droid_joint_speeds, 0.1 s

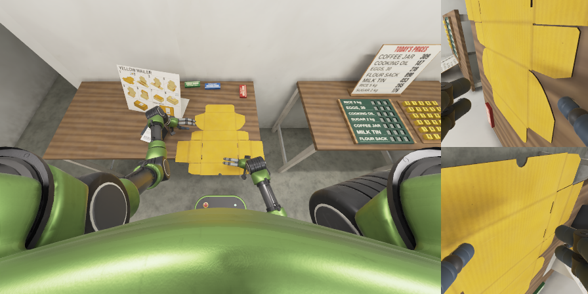R joints -16 -25 113 -4 -68 -66, 370 -64 65, 33 66 -67, -14 74 66, 83, tips 0 -51 146, 12 49 147, -12 49 147. L joints 15 21 63 20 -78 -107, 611 200 84, 14 -84 -52, 13 54 -83, 90, tips 0 54 146, 12 -53 147, -12 -53 147. Torso joints 708. Base. Head 0 66. Camera 92 1 910, 41 0 -91, 0 -100 0

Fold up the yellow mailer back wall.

[-0.25, -0.26, -0.10, -0.30, 0.81, 0.37, 0.33, 0.000, 0.000, 0.000, 0.000, 0.000, 0.000, 0.000, 0.000, 0.000, 0.04, 0.09, -0.40, 0.38, 0.25, -0.46, 0.29, 0.000, 0.000, 0.000, 0.000, 0.000, 0.000, 0.000, 0.000, 0.000, 0.000, 0.000, 0.000, 0.00, 0.00, 0.00]
